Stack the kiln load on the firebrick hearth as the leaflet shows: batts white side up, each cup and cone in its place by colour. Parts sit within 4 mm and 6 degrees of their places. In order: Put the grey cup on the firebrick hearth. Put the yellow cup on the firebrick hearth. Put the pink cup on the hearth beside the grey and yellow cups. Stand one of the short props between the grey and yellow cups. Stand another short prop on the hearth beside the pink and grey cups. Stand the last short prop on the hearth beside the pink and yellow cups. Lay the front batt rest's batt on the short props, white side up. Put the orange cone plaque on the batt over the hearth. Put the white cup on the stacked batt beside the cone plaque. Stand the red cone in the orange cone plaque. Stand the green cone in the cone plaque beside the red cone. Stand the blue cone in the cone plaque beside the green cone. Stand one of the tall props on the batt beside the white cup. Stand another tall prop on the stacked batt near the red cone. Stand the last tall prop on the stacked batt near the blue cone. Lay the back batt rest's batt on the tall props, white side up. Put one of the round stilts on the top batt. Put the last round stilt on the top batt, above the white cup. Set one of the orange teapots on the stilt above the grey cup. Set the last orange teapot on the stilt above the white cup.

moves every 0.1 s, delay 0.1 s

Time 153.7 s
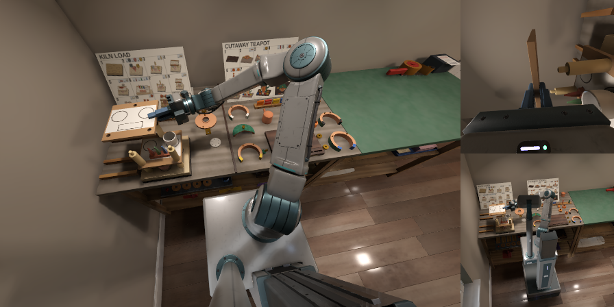C559 R430603353410503457502600501010e555554351

R527511483
R516511491
R507508497
R502504499
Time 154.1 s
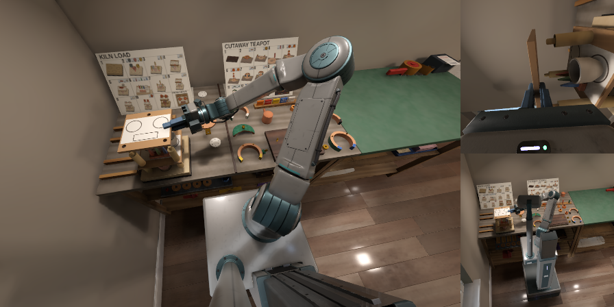C559 R444608344410503457502600501010e563552347

hold
hold
R500499500500500503500
hold
